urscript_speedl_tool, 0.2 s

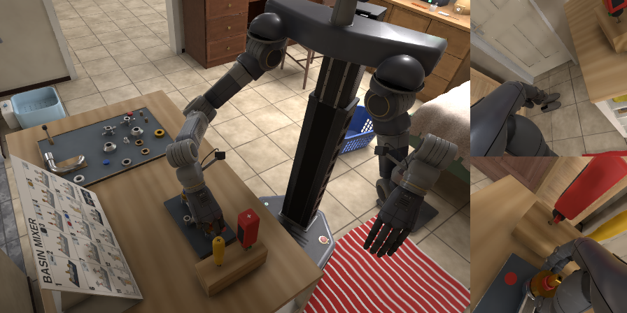R -37 781 517, 1 100 2, 57 1 -82, 32, tips 14 22 125, 23 69 125, 6 69 125, -10 43 56, -22 42 51. L 393 677 441, 0 100 0, 62 0 78, 96, tips 15 12 123, 21 -106 124, 4 -106 125, -13 -107 122, -28 -104 102. Base. Camera 1693, 3 70 72, 100 -4 0

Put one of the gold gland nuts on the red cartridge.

speedl(in_tool([-0.002, 0.000, 0.000, -0.05, -0.07, 1.08]), a=5) # right
rq_move(209) # right
set_thumb([0.000, 0.000, 0.000]) # right
set_index([0.000, 0.000, 0.000]) # right
set_middle([0.000, 0.000, 0.000]) # right
set_ring([0.000, 0.000, 0.000]) # right
set_little([0.000, 0.000, 0.000]) # right
speedl(in_tool([0.000, 0.000, 0.000, 0.00, 0.00, 0.00]), a=5) # left
rq_move(0) # left
set_thumb([0.000, 0.000, 0.000]) # left
set_index([0.000, 0.000, 0.000]) # left
set_middle([0.000, 0.000, 0.000]) # left
set_ring([0.000, 0.000, 0.000]) # left
set_little([0.000, 0.000, 0.000]) # left
set_base([0.000, 0.000, 0.00])
